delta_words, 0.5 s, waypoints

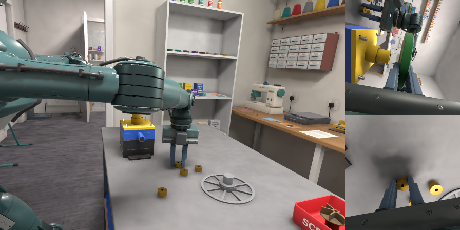R 36 306 643, 0 100 -1, 100 0 6, 24. L -136 127 808, 34 -1 -94, 1 -100 1, 16. Base. Camera 323, 1 22 97, 100 -6 0

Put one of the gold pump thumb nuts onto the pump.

R left 4 up 16 away 1 ccw 6 close 24 L left 13 down 2 away 36 tipaway 0 close 2 B500500500
